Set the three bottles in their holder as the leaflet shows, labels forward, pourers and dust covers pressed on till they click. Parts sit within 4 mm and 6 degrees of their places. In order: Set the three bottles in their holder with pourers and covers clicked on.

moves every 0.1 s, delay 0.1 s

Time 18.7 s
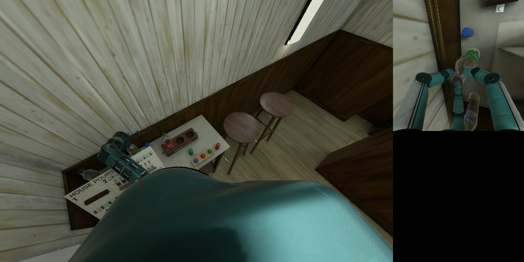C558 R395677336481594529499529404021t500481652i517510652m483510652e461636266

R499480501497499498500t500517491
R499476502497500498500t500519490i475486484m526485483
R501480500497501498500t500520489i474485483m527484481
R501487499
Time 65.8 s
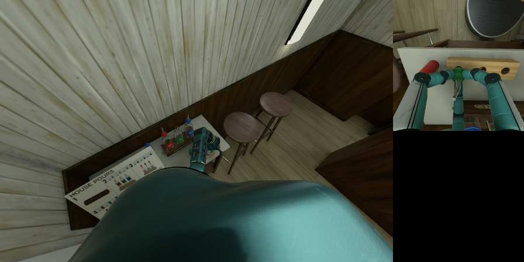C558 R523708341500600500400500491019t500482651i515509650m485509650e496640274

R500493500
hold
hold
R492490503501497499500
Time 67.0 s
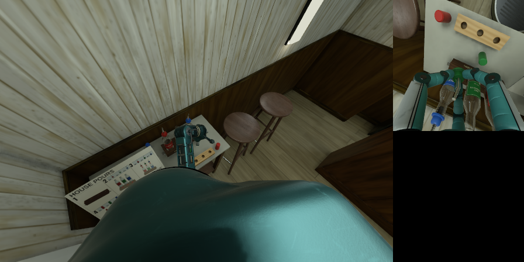C558 R496674352502596529413516453019t500482651i515509650m485509650e489642267

R454460519484480498500
R453467519483481498500
R454476517485483498500
R464487513490488499500t500515492i482489489m517488489
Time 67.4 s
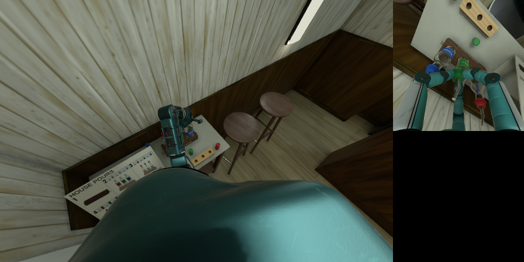C558 R476659358500600507431505428019t500482651i515509650m485509650e479632288

R476496509496493499500i482489489m517488489
R488500504i482489489m517488489
R497500501500499501500i482489489m517488489
Ri482489489m517488489
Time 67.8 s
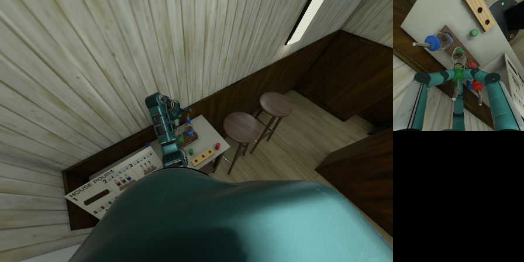C558 R467657362502600501438501421019t500482650i515509650m485509650e476629292

Ri482489489m517488489
Ri482489489m517488489
Ri482489489m517488489
R500504500i482489489m517488489
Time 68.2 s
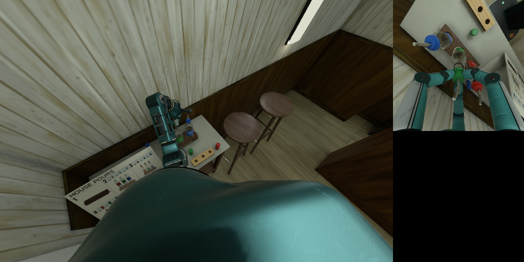C558 R467657362501600500438501421019t500482650i515509650m485509650e476629292

R500509500i482488489m517488489
R500512500i482488489m517488489
R500511500501500500500i482488489m517488489
R500511500i482488489m517488489
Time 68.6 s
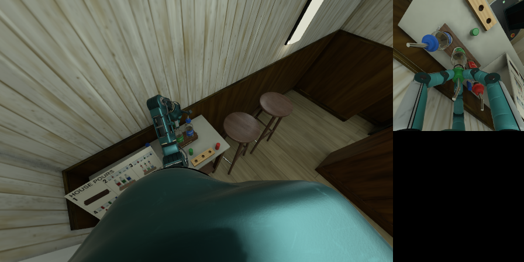C558 R467661362501600501438501421019t500482650i515509650m485509650e476630290

R500510500i483488489m517488489
R500509500i483488489m517488489
R500509500i483488489m517488489
R500509500i483488489m517488489
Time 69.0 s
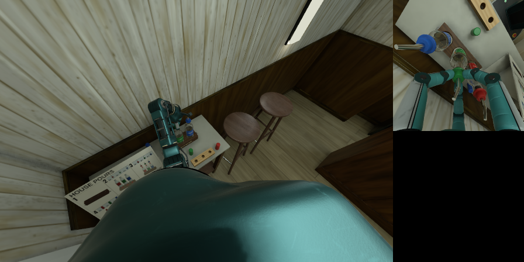C558 R467666362501600501438501421019t500482650i515509650m485509650e477631289

R500509500i483488489m517488489
R500507501t500516492i483488489m517488489
R500507500i483488490m517488490
Ri483488490m517488490
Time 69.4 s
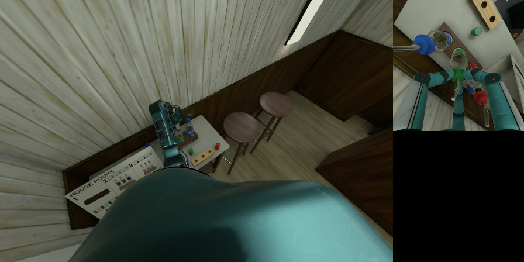C558 R467667363501600502438502421019t500482650i515509650m485509650e477632290

Ri483488490m517488490
Ri483488490m517488490
R500504500t500514493i485489491m515489491
R500502500t500513493i486490492m514489492
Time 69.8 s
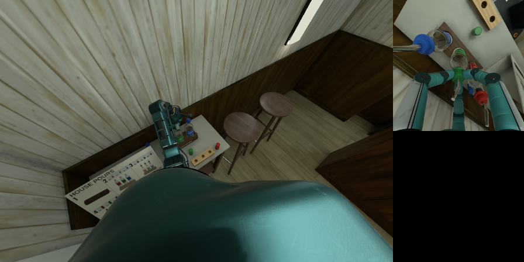C558 R467667362500600501438501421019t500482650i515509650m485509650e477631289

R500500501t500507497i493495497m507494497
Rt500501500i499500500m501500500
R500500500t500499500i501500500m499500500
Rt500499500i501501500m499501500
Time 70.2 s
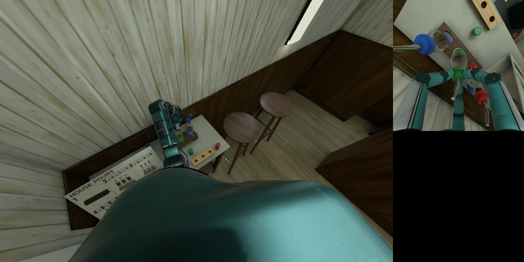C558 R467667362501600501438501421022t500480651i516509650m484509650e477631289

Rt500499499
hold
R500494500t500499499i501501499m499501499
R500482500t500499500
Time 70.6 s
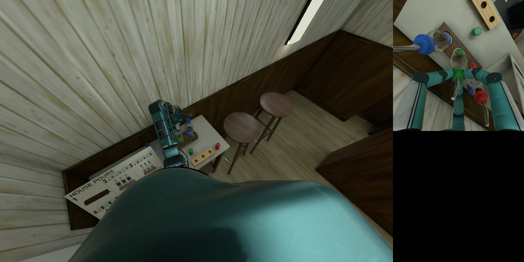C558 R467666362501600501438501421024t500479650i517510650m483510650e477631289

R499470501t500497501i502501500m497502500
R499462500t500496501i504502501m495503501
R493464500503504501500t500492501i508505502m492505502
R482472502507510503500t500488501i511507502m489506502
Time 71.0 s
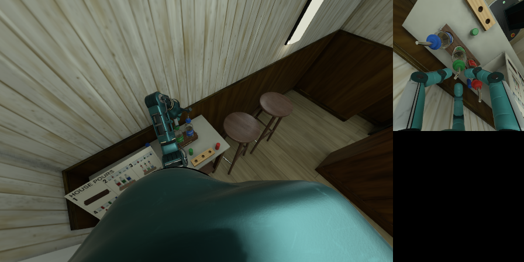C558 R466651362500600504437503423033t500474651i521512650m478512651e474628293

R473480502510513506500t500490501i510506502m491505502
R468486501512514508500m494504501
R464491499513515509500
R463496497513515511500
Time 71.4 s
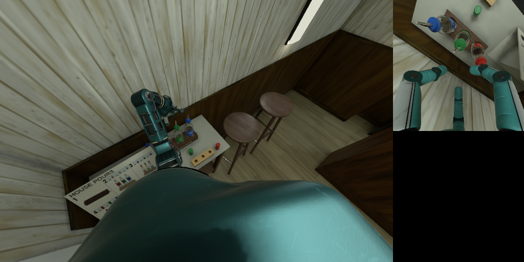C558 R452645363492597522421507439054t500465652i531518652m470518652e468627291

R462500497513516514500t500499500
R462503496512517518500
R464505495510517521500
R469507494508517522500
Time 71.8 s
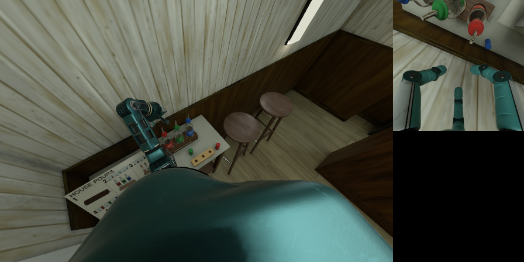C558 R436645362476587543408494461055t500464652i531518652m469518652e465630285

R474507494505517522500
R478507494503517522500
R482507495500516522500
R486507496498514521500
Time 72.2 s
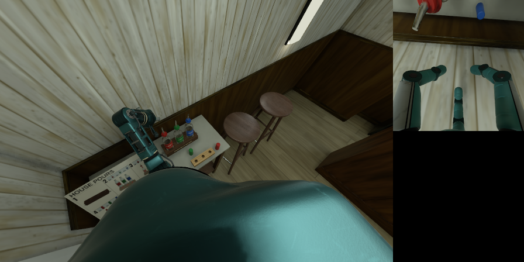C558 R425648360463575555408465484055t500464652i531518652m469518652e465633280

R488507497496514520500
R489508497495514519500
R490509497493513518500
R491509496492513518500
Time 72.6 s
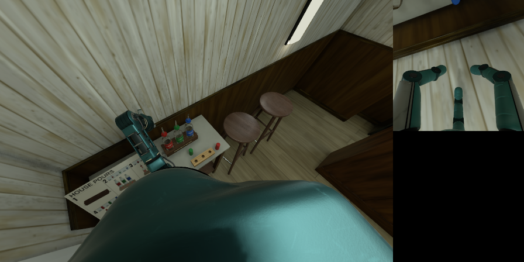C558 R420651358454566559420440506055t500464652i531518652m469518652e467634279

R492510497491513517500
R492512498489513516500
R493515498488513515500
R493517498486513513500
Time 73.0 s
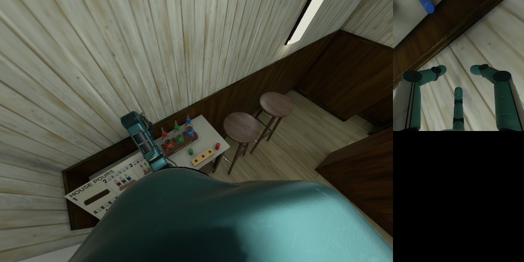C558 R416657357450564559441425531055t500464652i531518652m469518652e468634279

R493520498485513511500
R493523499483514508500
R493528499482513503500
R493531499482510497500
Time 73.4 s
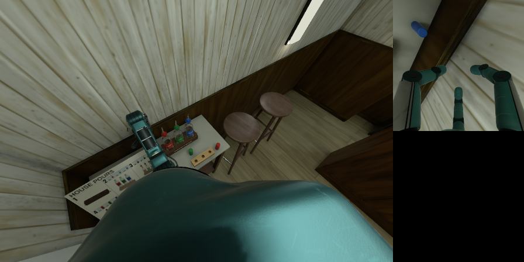C558 R413667356454572552459431560055t500464652i531518652m469518652e467632284

R493530497484506491500
R494526493486501485500
R495519491489496484500
R497509492493494488500
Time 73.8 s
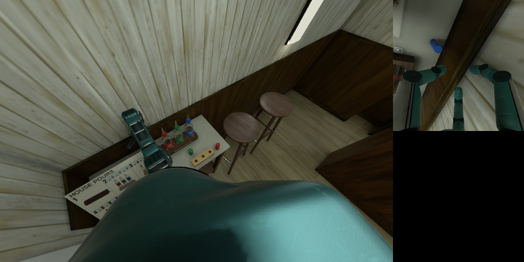C558 R411679353471588537451453573055t500464652i531518652m469518652e458622292

R500503494496496492500
hold
hold
hold
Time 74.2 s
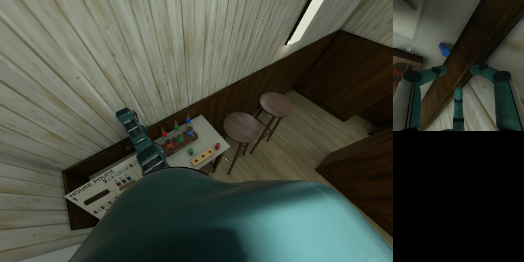C558 R411680352476591533445459573055t500464652i531518652m469518652e455619294

hold
R499502500
R499508500e500508501
R500516500e500517500
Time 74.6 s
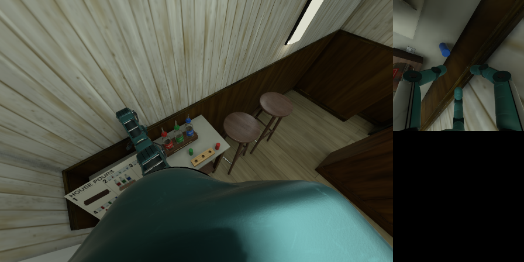C558 R411681352476591533445459573055t500464652i531518652m469518652e455619294

R500523500e500521500
R500526501e500520501
R500524501e500520501
R500520500e500521500
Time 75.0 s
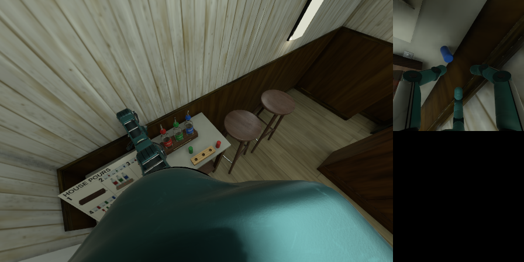C558 R411682352476591533445459573055t500464652i531518652m469518652e455619294

R500520500e500521500
R500518499e500521500
R500512500e500519500
hold
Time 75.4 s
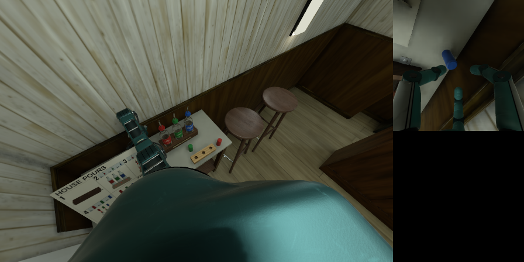C558 R411681352476591533445459573055t500464652i531518652m469518652e455619294

hold
hold
hold
hold
